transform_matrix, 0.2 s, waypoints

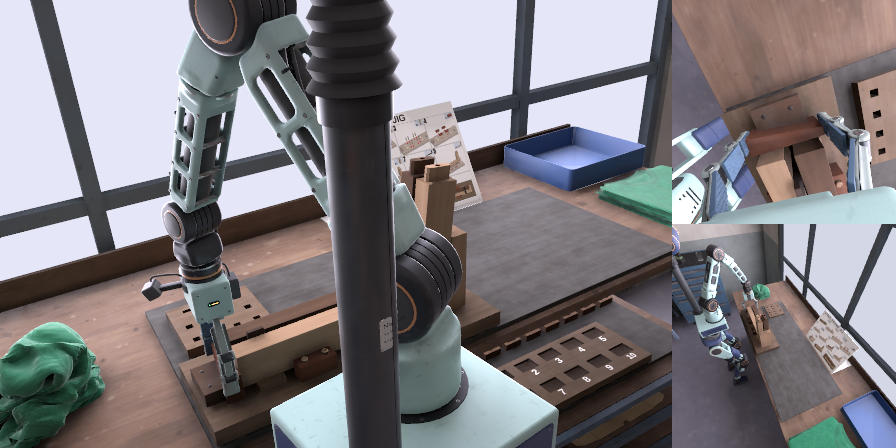R 375 122 79, 0 0 -100, 99 -17 0, 109. Base. Camera -452 398 731, 76 -49 -43, -57 -82 -7
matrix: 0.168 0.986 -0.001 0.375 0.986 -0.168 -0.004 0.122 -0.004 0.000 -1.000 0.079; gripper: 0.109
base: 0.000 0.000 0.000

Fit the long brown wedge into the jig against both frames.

gripper: 0.123
